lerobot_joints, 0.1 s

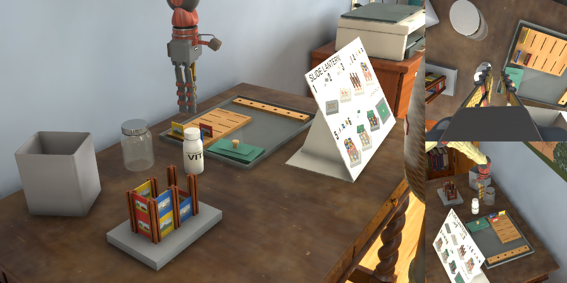R joints 2 47 26 63 1 44 2, 742 -16 175, -1 1 -100, -7 -100 -1, 20. Torso joints 399. Base. Camera 350 1041 629, 27 -85 -45, -96 -28 -3
{"j1.pos": 1.5, "j2.pos": 47.2, "j3.pos": 26.2, "j4.pos": 62.7, "j5.pos": 0.6, "j6.pos": 43.9, "j7.pos": 2.3, "grip.pos": 15, "t1.pos": 399.2, "forward.pos": 0.0, "left.pos": 0.0, "turn_left.pos": 0.0}

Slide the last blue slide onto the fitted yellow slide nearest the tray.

{"j1.pos": 4.8, "j2.pos": 49.4, "j3.pos": 25.3, "j4.pos": 60.6, "j5.pos": 0.7, "j6.pos": 44.7, "j7.pos": 8.5, "grip.pos": 15, "t1.pos": 399.2, "forward.pos": -0.1, "left.pos": 0.1, "turn_left.pos": 0.0}
